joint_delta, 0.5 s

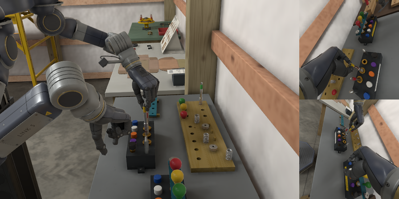R joints 85 48 -62 111 85 -101 -46, 362 -293 213, 0 0 -100, 47 88 0, 17, tips 15 24 124, 15 69 125, 7 43 74, -10 40 66, -21 39 59. L joints 30 63 -86 108 45 -67 32, 444 -23 178, 4 -3 -100, -71 70 -5, 0, tips 15 -37 124, 16 -56 125, 7 -45 63, -10 -43 56, -22 -41 51. Torso joints 676. Base. Camera 482 -848 598, -2 90 -43, 100 1 -4

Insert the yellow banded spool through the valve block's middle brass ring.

R500500500500500500500501t500500500i500500500m500500500l500500500 L504485486494484512497501t501486495i502514495m500500501r500500500l500501501
